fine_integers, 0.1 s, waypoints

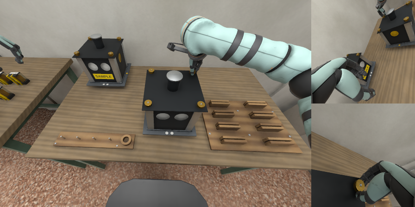R 585 -143 997, 0 -1 -100, 81 -59 0, 18, tips 5 23 103, 15 56 105, 3 52 104. L 437 424 1123, 0 0 -100, -82 57 0, 34, tips 13 -16 104, 18 -63 105, 3 -63 105. Base. Head 2 42. Camera 175 5 1300, 60 2 -80, 3 -100 0
58533,-14263,99652,27965,14217,-93,1846,527,2310,10335,1490,5649,10533,310,5183,10374,43670,42365,112280,14580,-27819,-5,3401,1300,-1609,10430,1777,-6269,10522,332,-6270,10506,0,0,0,328,7297

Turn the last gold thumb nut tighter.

58566,-14142,99588,26391,17094,-77,3038,1123,1520,10413,1609,6321,10536,319,6122,10471,43704,42285,112282,14457,-27888,5,3458,1358,-1606,10407,1853,-6349,10490,339,-6375,10524,-8,-3,-1,346,7291
